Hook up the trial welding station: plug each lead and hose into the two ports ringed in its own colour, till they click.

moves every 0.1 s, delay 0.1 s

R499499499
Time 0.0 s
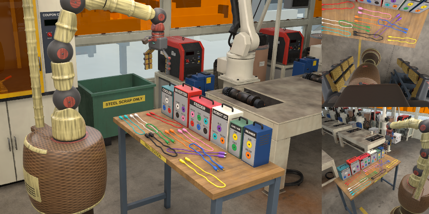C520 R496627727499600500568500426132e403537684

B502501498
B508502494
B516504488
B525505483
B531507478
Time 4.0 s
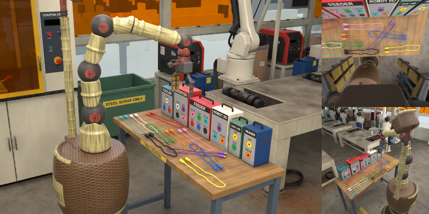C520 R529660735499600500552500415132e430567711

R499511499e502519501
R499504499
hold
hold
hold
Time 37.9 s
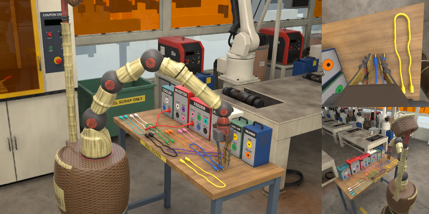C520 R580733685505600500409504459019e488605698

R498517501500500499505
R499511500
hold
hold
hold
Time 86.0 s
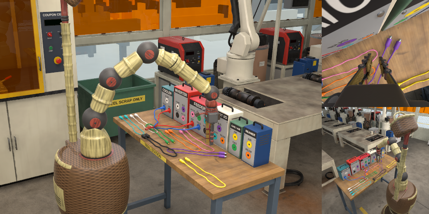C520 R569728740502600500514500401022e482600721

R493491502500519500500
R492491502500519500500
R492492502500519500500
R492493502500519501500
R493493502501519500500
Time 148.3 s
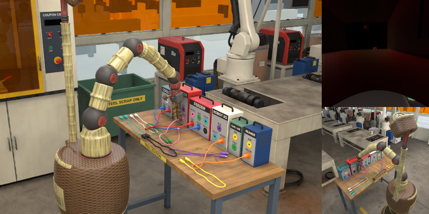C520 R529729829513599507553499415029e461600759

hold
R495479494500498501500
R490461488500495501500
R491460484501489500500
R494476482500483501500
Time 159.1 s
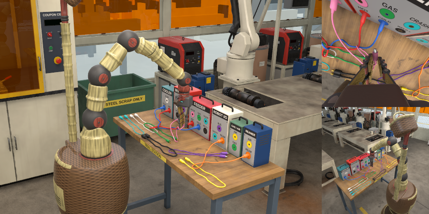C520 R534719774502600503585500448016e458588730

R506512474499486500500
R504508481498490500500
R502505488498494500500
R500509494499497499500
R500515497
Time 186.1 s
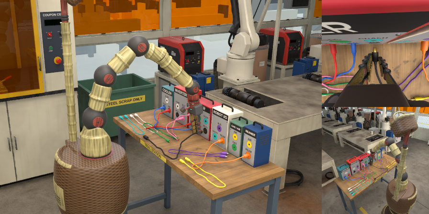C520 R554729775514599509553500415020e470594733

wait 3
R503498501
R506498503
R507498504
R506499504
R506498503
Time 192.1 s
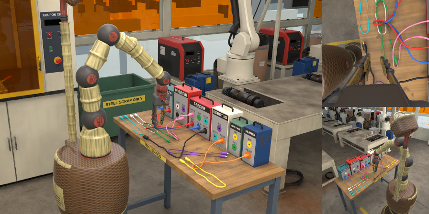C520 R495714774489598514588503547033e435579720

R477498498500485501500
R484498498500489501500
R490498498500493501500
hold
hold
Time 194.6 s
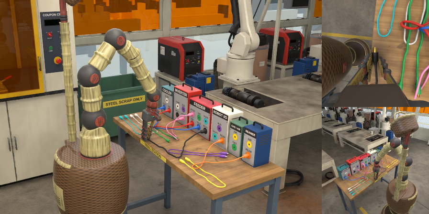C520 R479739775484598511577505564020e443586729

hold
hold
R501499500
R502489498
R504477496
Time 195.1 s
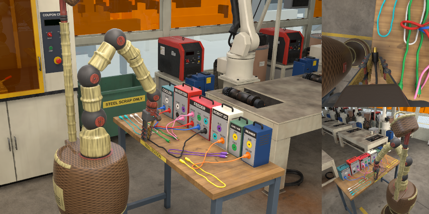C520 R479739775484598511577505564020e443586729

R504468494
R504469494
R502480497
hold
hold
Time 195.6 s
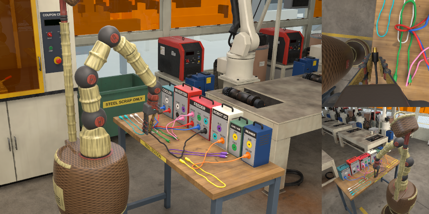C520 R481727774485598512577504564020e436582723

R500499499
R500498498
R500493500500502500500
R500486503500504500500
R500476508500508500500
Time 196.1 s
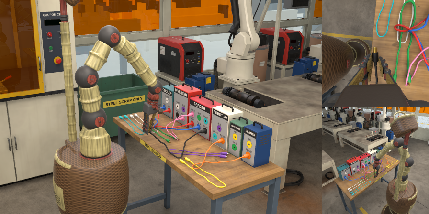C520 R481727774484598512577505563020e436582723

R500468512501511500500
R501459516501514500500
R502450520500516500500
R502445522500518500500
R502443523500519500500
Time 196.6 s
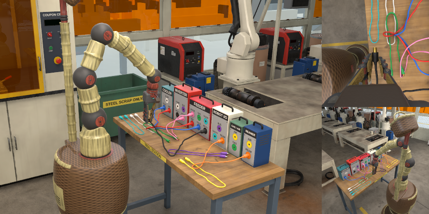C520 R482710782488598515589504546020e427578717

R502444523501520500500
R502446525500520500500
R503453529500519500500
R504461534500519500500
R506471540501520500500
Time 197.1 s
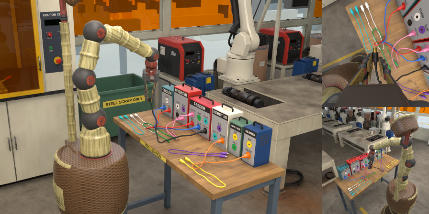C520 R483683795495598518599503513020e421574712

R507480545501520500500
R508489550501520500500
R508497553500520499500
R509505553500520499500
R510511549501520499500
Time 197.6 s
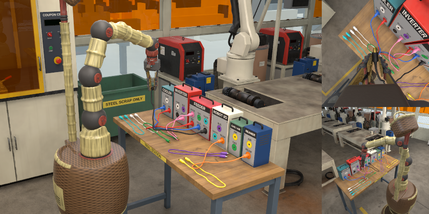C520 R488674820502598517598502478020e428576725

R511518540501520500500
R513525529501520499500
R514534517501520499500
R516542506501520499500
R517549497501520500500
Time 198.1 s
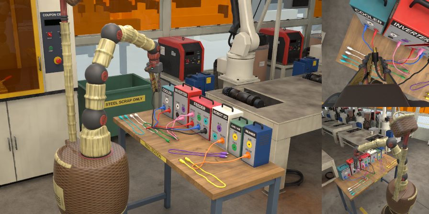C520 R494686839509599515584501446020e437582743

R518553492500519500500
R518554490500518499500
R519552491500516499500
R519547494500513499500
R520540497500510500500
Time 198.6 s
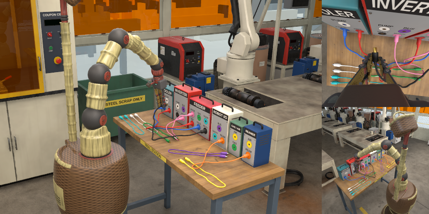C520 R503712838513599511562500422020e445590753

R520531501500507500500
R519522503501505500500
R515514504
R512506504
R508501503500500499500
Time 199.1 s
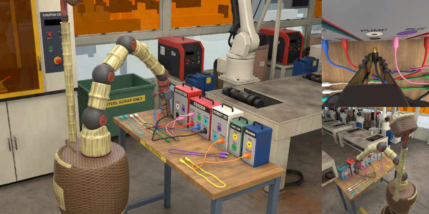C520 R513728839514599509553500415020e454599762

R505499502
R502498501
hold
R500498499
hold
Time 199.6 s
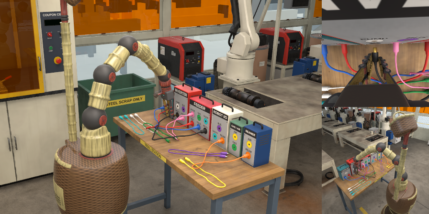C520 R515729841515598509553500415020e455600763

hold
R500498499
R503498500
R506498502500501501500
R508498503
R507498504
R506498503501500499500
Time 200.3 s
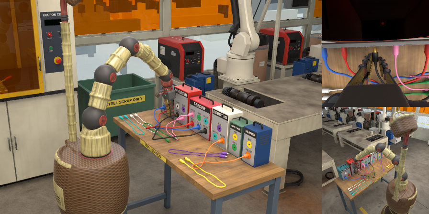C520 R518729842514599509552500415020e456601764

R505498502
R503498501
hold
hold
R506497503501500499500
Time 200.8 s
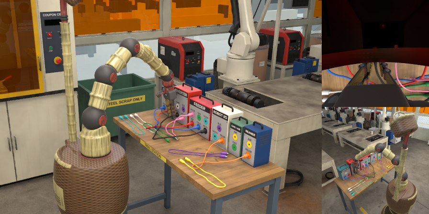C520 R519729843514599509552500415020e457602765

R510496506502500498500
R512495508502500497500
R513493509503500497500
R514492510503500497500
R512491509
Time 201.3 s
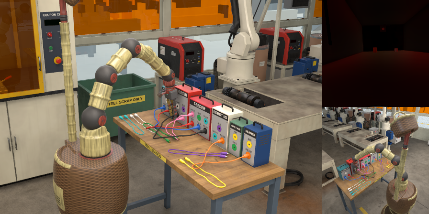C520 R521729844515598509553500415020e459604767

hold
hold
R504495502502501498500
R497498497501501500513
R496499495500501500500
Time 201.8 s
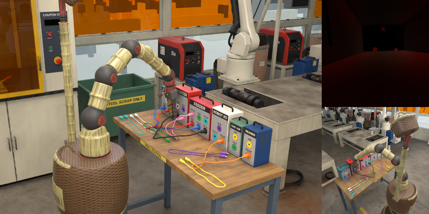C520 R521729844515599509553500415020e459605767

R496499495
hold
hold
hold
hold
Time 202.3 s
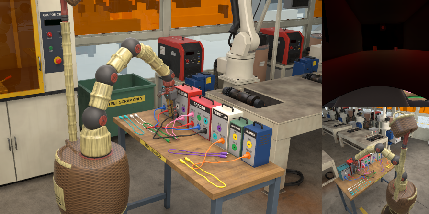C520 R521729844515599509552500415033e458603766

hold
hold
hold
R491477495500498500500
R481458492500496500500
R469457495500490500500
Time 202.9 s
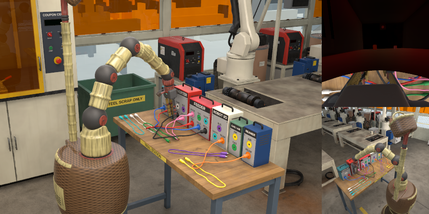C520 R519725843515599509554499416033e457602765

R462475499500484501500
R461490505499481502500
R463496507499480502500
R464499507499480502500
R463498505499479501500
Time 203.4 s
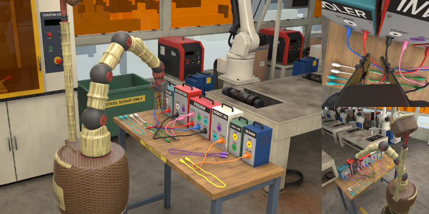C520 R500716845510599512576500434033e447593758

R463497504499480501500
R463497505499480501500
R464497506499480502500
R463498506499480502500
R464498506499480501500
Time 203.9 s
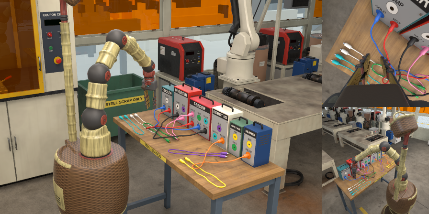C520 R482715848504599512594500465033e440591758

R463498506499480501500
R463497506499480501500
R464497506499480501497
R464497505499480501500
R464498505499480501500
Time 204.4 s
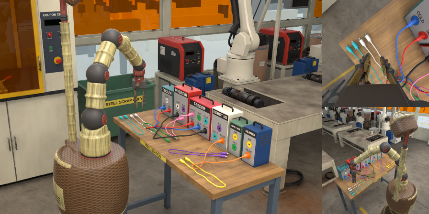C520 R463715852499599511600501501033e434590759

R463498505499480500500
R464498506499480500500
R464497506499480500500
R465497505499481500500
R467497505499482500500
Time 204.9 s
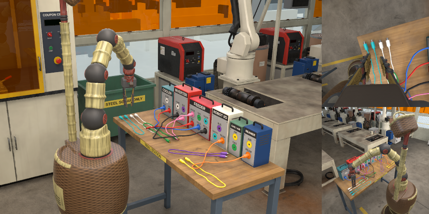C520 R445715855496600507593501536030e428591761

R472497504499485501500
R481498502499489501500
R488499500500493500500
R495499499500497500500
hold
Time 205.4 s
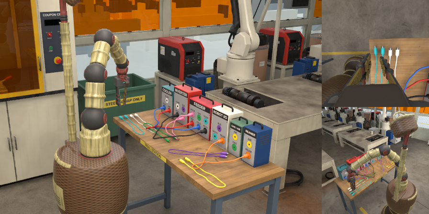C520 R434714857495600505584501554030e424591764

R500498499
hold
hold
hold
R501521498500498500500
R502543498501496500500
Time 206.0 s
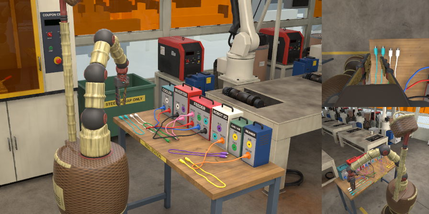C520 R434714858495600505584502554030e424591764

R502553498500496501500
R501543500501497500500
R500532499
R498523498
R498512498
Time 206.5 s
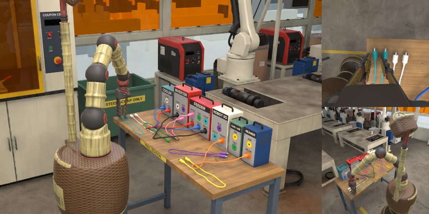C520 R435736858494600505581502559030e426600773

hold
hold
R500498499500500500470
hold
R500498499
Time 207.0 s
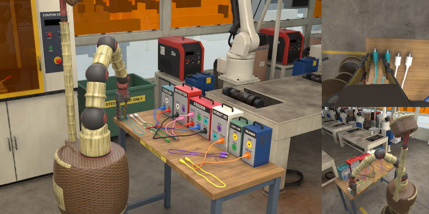C520 R434740857494600505581502559030e426601775

hold
hold
hold
hold
hold
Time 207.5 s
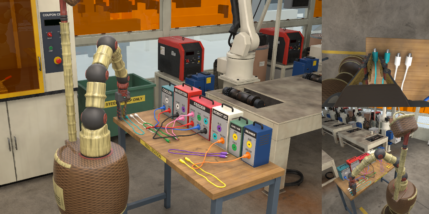C520 R434739858494600505581502559017e426601775

hold
hold
hold
hold
R500496499
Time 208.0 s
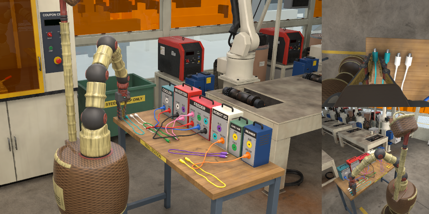C520 R434740858494600505581502559016e426601775

R500486498
R501474497
R502467497
R502469497
R501481498
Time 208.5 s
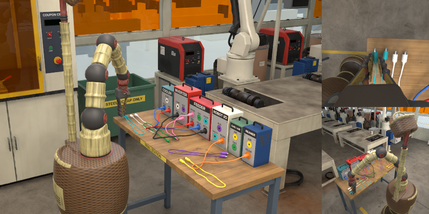C520 R435731857494600505581501559016e425597771

R500492499
hold
hold
R500497497
R502493492500502500500
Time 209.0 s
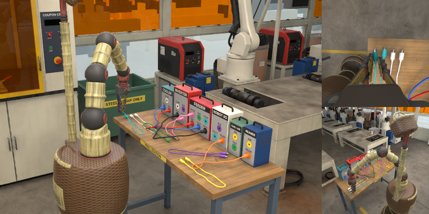C520 R435727857494600505581502559016e425596769

R505489486500505500500
R508483478500508500500
R511478471500510500500
R515472464500513500500
R517468458500516500500
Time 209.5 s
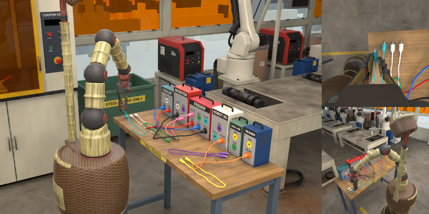C520 R439720848495600506588501548016e426588756

R518466455499517500500
R519466455499518500500
R522469456498518500500
R526472457499518499500
R531478460499518499500
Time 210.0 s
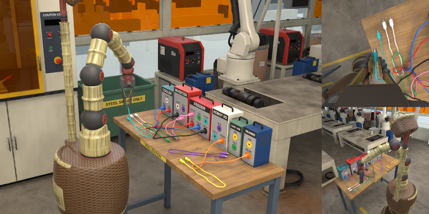C520 R448706828496600508597502522016e424580737

R535483462499518499500
R541490465498518500500
R546495468498518500500
R550501471499518499500
R552503472499517499500
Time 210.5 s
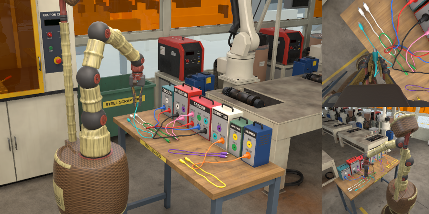C520 R466699809498600508600502491016e424577724

R552503472499517499500
R552503473499518499500
R552504473499518498500
R552504473499517498500
R552504473499517499500
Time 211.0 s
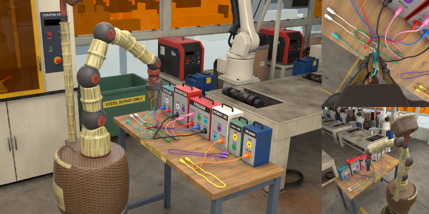C520 R493701796501600507592502461016e431578724

R552504472499517499500
R553504472499518499500
R553504472499518499500
R552504473499517499500
R552505475500517499500
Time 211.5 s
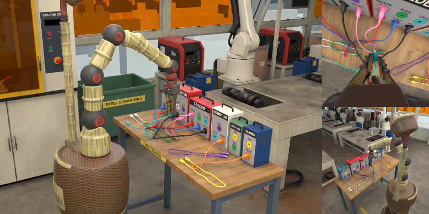C520 R519703783503600505576501435016e443581726

R550508478500515498500
R548511483499513499500
R543512489499511499500
R537513495500509499500
R529512500500505498500
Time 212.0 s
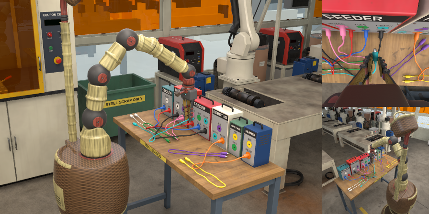C520 R544708773504600504557501418016e459587729

R523510504500502499500
R516506506
R510503505
R506500504500500499500
R503499502
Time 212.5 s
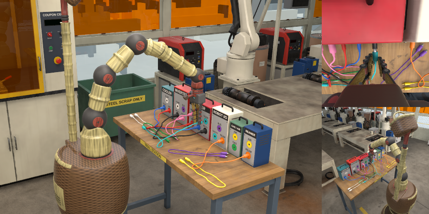C520 R555713775505600503553500415016e468592732

hold
hold
hold
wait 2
R503497501500501501500
R506497504
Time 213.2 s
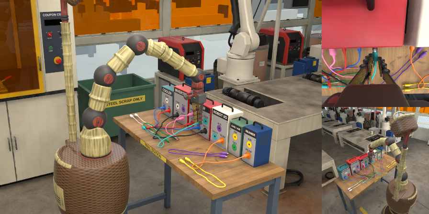C520 R556713776506600503553500415016e469593733

R507498504
R506499504
R506497503
R505497503
R504498502
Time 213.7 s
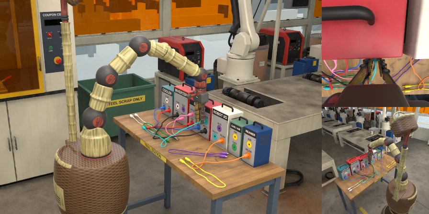C520 R559713778504600503552500415016e472595734

hold
hold
hold
R506496503501500498500
R510495505
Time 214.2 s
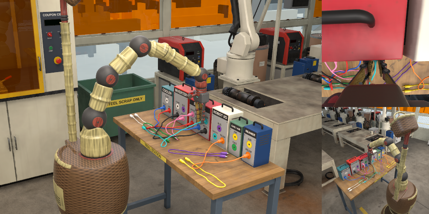C520 R560713778504600503552500415016e473595735

R514493507502500497500
R516492509
R515491508502500495500
R515490507
hold
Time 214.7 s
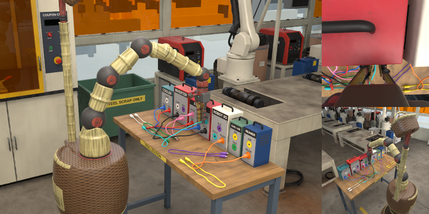C520 R561713779503600502552500415016e475597736

hold
R505495502502500497500
R497499497501500499513
R495500496
hold
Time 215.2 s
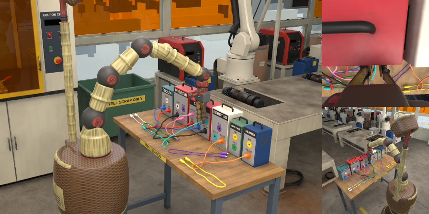C520 R561713779503600502553500415016e474596736

hold
hold
hold
hold
hold
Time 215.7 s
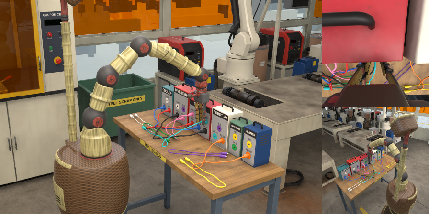C520 R560713778504600502553500415029e473595735

R492477498500499500500
R483458497500496500500
R471460502501490499500
R462482508502484499500
R460499514501481499500
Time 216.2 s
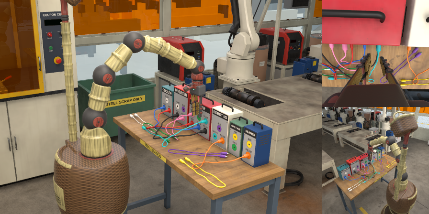C520 R552702779504600504560500420029e465589732

R462504516501480500500
R463506516502480500500
R462505514502480500500
R461505514502480500500
R461505514502480500500
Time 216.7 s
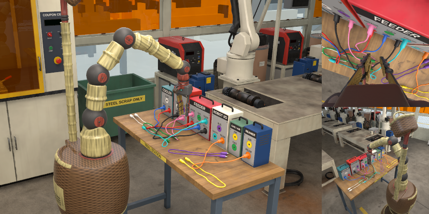C520 R532704787504600507584501446029e453585731

R461505515503480500500
R461506514503480501500
R462505514502480501500
R462505514502480501500
R461506514502480501500
